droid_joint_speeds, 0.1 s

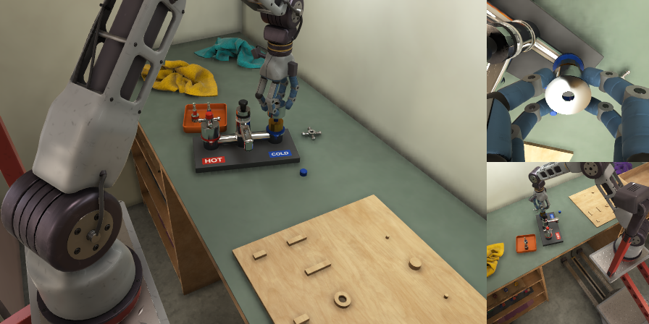R joints -29 37 88 0 56 10, 830 297 132, -1 -1 -100, 95 33 -1, 29, tips 19 -22 146, 18 23 146, -18 24 146, -18 -23 146. Torso joints 393. Base. Camera 348 -484 690, 34 69 -64, 90 -44 -1

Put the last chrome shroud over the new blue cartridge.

[0.00, 0.12, 0.07, 0.00, -0.19, 0.00, 0.88, 0.000, 0.000, 0.000, 0.000, 0.000, 0.000, 0.000, 0.000, 0.000, 0.000, 0.000, 0.000, 0.000, 0.000, 0.000, 0.00]
